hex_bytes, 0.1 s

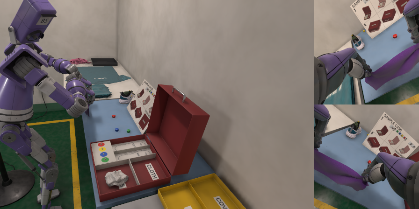R -444 679 1317, -3 100 -2, 92 4 39, 0, tips 13 41 125, 23 50 125, 4 49 125, -10 43 56. L -515 680 1484, -4 100 -2, -92 -4 -40, 0, tips 14 -40 125, 24 -49 125, 6 -48 125, -10 -43 56. Base. Camera 806, 4 44 90, 99 -10 0

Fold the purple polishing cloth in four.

8088988598D18137FDFFF8008008008008008008008008008008008007FF76785F73280E802FFF800800800800800800800800800800800800800800800
